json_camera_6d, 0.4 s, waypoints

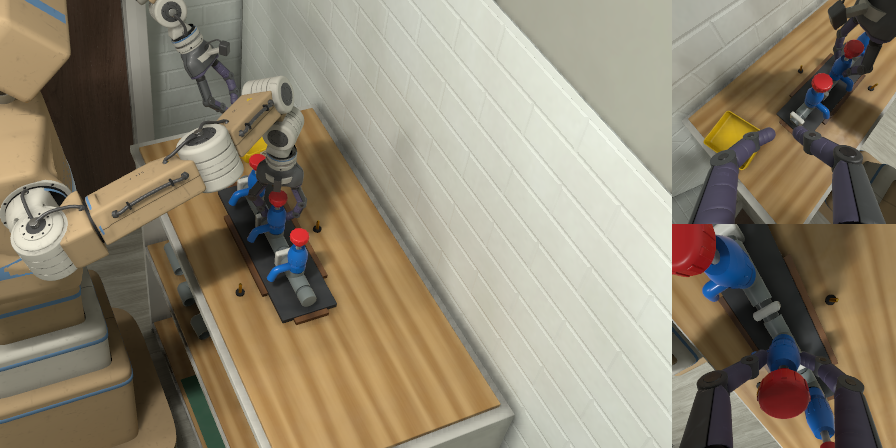R -120 -23 1884, -9 67 74, 99 14 0, 32, tips 0 -25 145, 0 24 146. L -224 -251 1934, 46 73 50, -35 67 -66, 19, tips 0 18 146, 0 -18 146. Base. Camera 1512, 10 -67 -74
{"right": {"position": [-0.120, -0.023, 1.884], "rotation": [0.104, -0.731, 0.674, 0.990, 0.141, -0.001], "gripper": 0.032, "thumb": [0.000, -0.025, 0.145], "index": [0.000, 0.024, 0.146]}, "left": {"position": [-0.224, -0.251, 1.934], "rotation": [0.816, -0.123, -0.565, -0.354, 0.667, -0.656], "gripper": 0.019, "thumb": [0.000, 0.018, 0.146], "index": [0.000, -0.018, 0.146]}, "base": [0.000, 0.000, 0.000]}

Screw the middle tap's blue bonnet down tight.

{"right": {"position": [-0.119, -0.022, 1.885], "rotation": [-0.053, -0.743, 0.667, 0.994, 0.025, 0.107], "gripper": 0.041, "thumb": [0.000, -0.030, 0.146], "index": [0.000, 0.028, 0.146]}, "left": {"position": [-0.224, -0.251, 1.935], "rotation": [0.815, -0.124, -0.566, -0.354, 0.666, -0.656], "gripper": 0.019, "thumb": [0.000, 0.018, 0.146], "index": [0.000, -0.017, 0.146]}, "base": [0.000, 0.000, 0.000]}
